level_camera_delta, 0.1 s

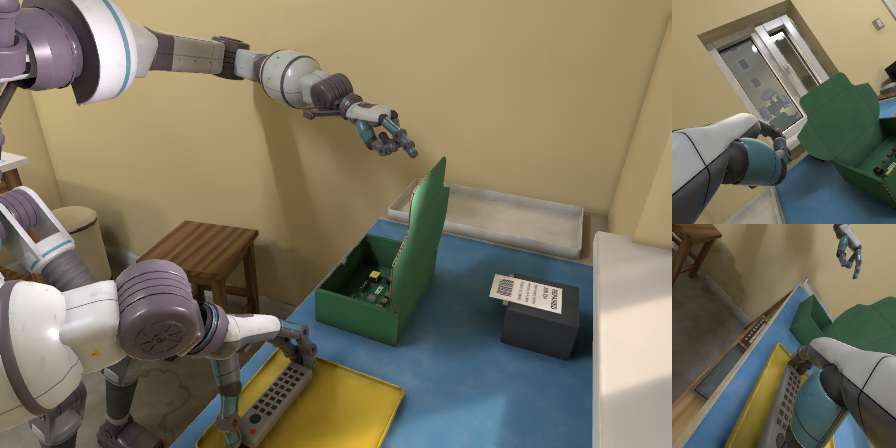R -89 533 483, 31 94 -16, 47 0 88, 119, tips 22 -26 145, 30 140 148, 6 139 149. L 133 365 1006, 40 82 -40, -58 57 59, 0, tips 45 -96 117, 40 -136 150, 7 -50 80. Base. Camera 554, 0 46 89, 100 -1 0

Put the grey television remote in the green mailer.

R501491501499500500500t499520506i500483505m500491502 L500500500t501499500m500500500 B500500500
